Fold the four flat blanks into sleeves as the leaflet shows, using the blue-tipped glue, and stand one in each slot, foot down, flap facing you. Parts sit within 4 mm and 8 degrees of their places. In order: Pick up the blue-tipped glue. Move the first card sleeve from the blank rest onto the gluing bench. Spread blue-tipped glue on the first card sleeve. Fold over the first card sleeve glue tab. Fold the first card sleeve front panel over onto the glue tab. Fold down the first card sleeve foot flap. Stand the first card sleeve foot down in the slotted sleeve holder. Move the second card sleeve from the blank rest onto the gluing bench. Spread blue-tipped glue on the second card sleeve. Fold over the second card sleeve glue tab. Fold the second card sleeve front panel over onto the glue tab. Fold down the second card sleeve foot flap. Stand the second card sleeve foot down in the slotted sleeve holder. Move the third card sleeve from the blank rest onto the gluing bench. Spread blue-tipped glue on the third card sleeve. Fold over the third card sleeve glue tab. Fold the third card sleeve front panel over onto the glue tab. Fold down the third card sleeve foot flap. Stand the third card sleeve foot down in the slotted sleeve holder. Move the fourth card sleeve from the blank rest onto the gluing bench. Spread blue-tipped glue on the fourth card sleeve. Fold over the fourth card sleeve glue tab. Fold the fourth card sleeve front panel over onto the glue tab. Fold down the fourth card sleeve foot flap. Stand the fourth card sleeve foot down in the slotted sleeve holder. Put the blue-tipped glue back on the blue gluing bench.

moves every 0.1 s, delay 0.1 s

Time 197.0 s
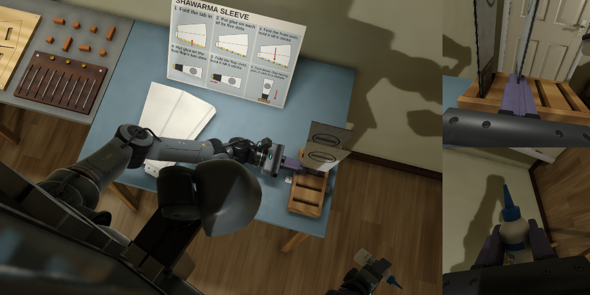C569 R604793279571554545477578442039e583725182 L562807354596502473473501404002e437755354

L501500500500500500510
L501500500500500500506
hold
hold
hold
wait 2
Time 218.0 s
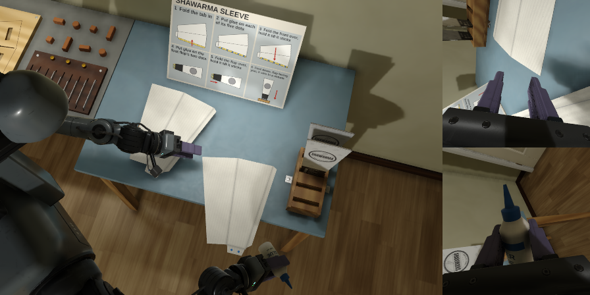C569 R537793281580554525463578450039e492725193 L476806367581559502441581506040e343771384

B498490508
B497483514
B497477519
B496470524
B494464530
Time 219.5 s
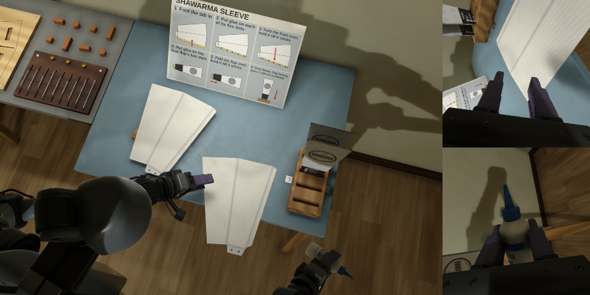C569 R574793285566554553484578440039e565725187 L486806343575559532443581484040e356771309

B491430557
B491430557
B491432556
B492434554
B492437552
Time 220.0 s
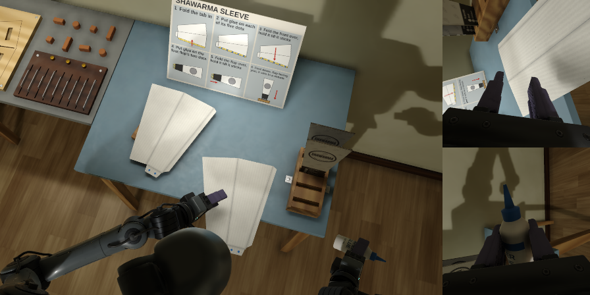C569 R596793295551554567499578438039e614725199 L497806329565559549449581471040e381771262

B492440549
B492444546
B493449542
B493454538
B494459533
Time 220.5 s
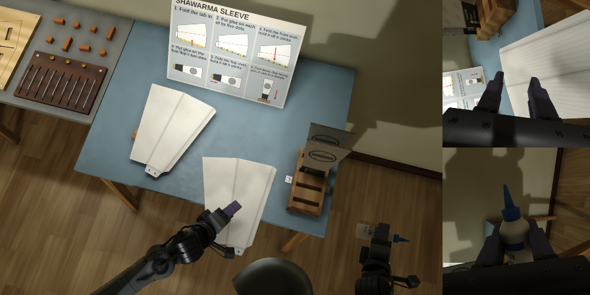C569 R610793306538554575510578439039e644725214 L507807322555559560455581462040e404771236

B495465529
B495471524
B496478519
B497485513
B499491507
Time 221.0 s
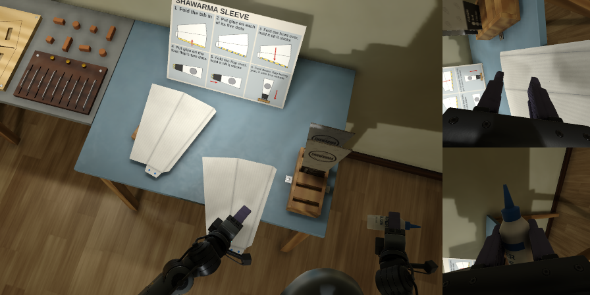C569 R617793312531554578515578440039e657725222 L512806319549558564458581458040e415771225

hold
hold
hold
hold
hold
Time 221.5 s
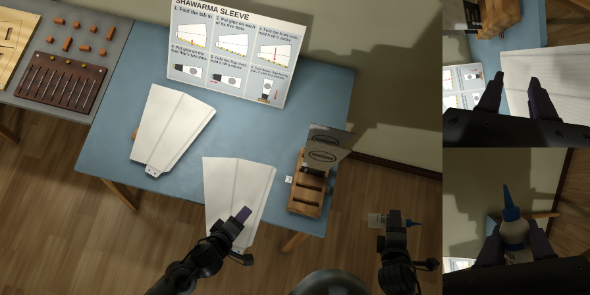C569 R617793313530554579516578440039e659725223 L512806319548559565459581458040e417771224

hold
hold
R470510501498490505500 L499502478504497495480
R441521501496480510500 L497504456508494490500
R429524493495478512500 L494507444509492488500
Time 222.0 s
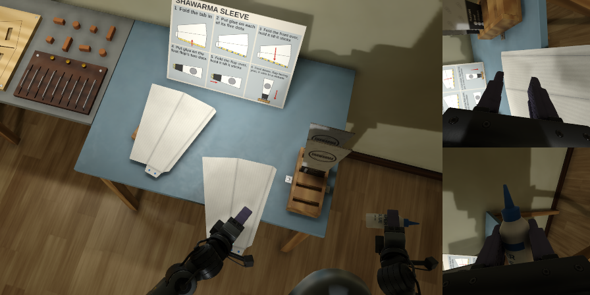C569 R609796314520556580518578440039e658726224 L513807313550553569464585460040e415770213

R428522490494478513500 L494506447510491488500
R429518490494479513500 L495506453511491489500e502493452
R430517488494480512500 L497510457512491489500
R429515488494482510500 L498519464512492490500
R429512491494484509500 L501527473512492492500
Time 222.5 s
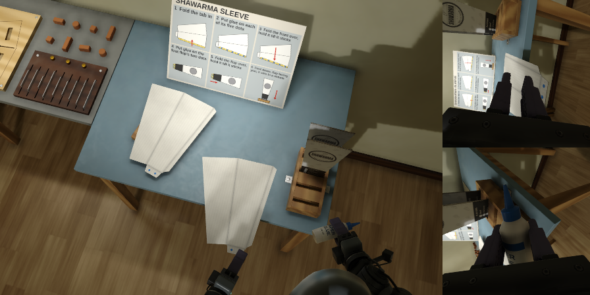C569 R570807308476564573524577441039e652738226 L510812286547528584489596474020e418768189

R431508500495488507500e473535519 L505535487513492495500
R433506510496493505500e465539524 L509541498514492497500
R437502521498498502500 L511539508512494497500
R441499529500503499500 L512532517509495498500
R445496536500508497500 L514519531505497499500
